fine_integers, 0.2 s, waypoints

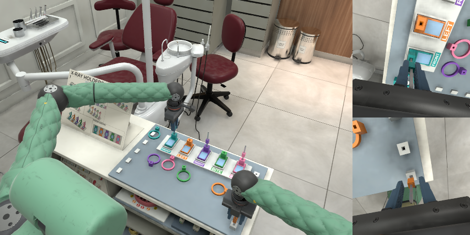R 553 -244 75, 0 0 -100, -3 -100 0, 34. L 849 180 110, 0 -1 -100, -100 -2 0, 13. Base. Camera -75 -323 1055, 68 36 -64, 48 -88 1
55286,-24399,7480,-31400,460,-29,3406,84899,18040,11003,22369,-21984,128,1305,0,0,0

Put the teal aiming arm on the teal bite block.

55263,-24390,6833,-31388,462,-76,3406,84885,18053,10461,22371,-21983,167,820,3,-3,3
